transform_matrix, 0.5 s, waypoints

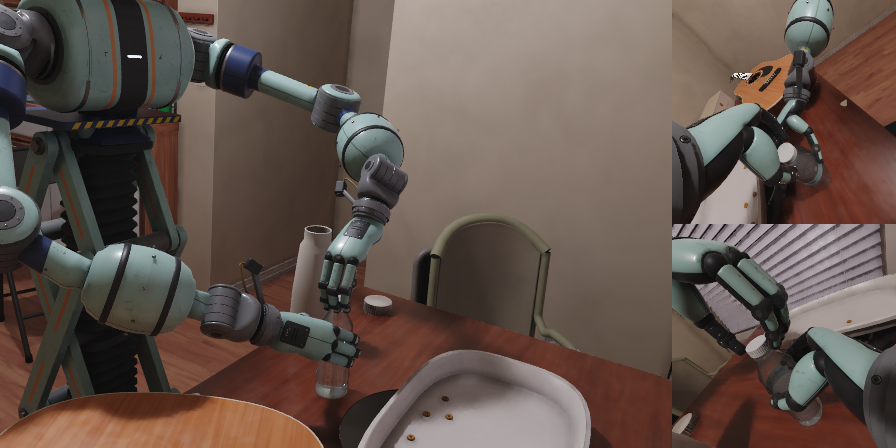R 600 10 840, -1 87 -49, 100 1 1, 48, tips 13 15 124, 21 77 125, 4 79 126, -12 77 121. L 598 12 914, 0 0 -100, -6 100 0, 43, tips 15 -19 124, 21 -77 125, 4 -76 126, -12 -75 122. Camera 1022 -782 1306, -47 84 -28, 86 51 9
right matrix: -0.012 1.000 -0.009 0.600 0.488 0.013 0.873 0.010 0.873 0.006 -0.488 0.840; gripper: 0.048; thumb: 0.013 0.015 0.124; index: 0.021 0.077 0.125; middle: 0.004 0.079 0.126; ring: -0.012 0.077 0.121
left matrix: -0.998 -0.058 0.003 0.598 -0.058 0.998 -0.001 0.012 -0.003 -0.001 -1.000 0.914; gripper: 0.043; thumb: 0.015 -0.019 0.124; index: 0.021 -0.077 0.125; middle: 0.004 -0.076 0.126; ring: -0.012 -0.075 0.122

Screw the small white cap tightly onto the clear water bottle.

right matrix: -0.014 1.000 -0.006 0.600 0.488 0.012 0.873 0.009 0.873 0.010 -0.488 0.840; gripper: 0.033; thumb: 0.013 0.048 0.116; index: 0.021 0.058 0.122; middle: 0.004 0.068 0.123; ring: -0.011 0.072 0.120
left matrix: -0.838 -0.546 0.004 0.597 -0.546 0.837 -0.011 0.010 0.003 -0.011 -1.000 0.915; gripper: 0.041; index: 0.021 -0.075 0.126; middle: 0.004 -0.075 0.125; ring: -0.012 -0.076 0.122
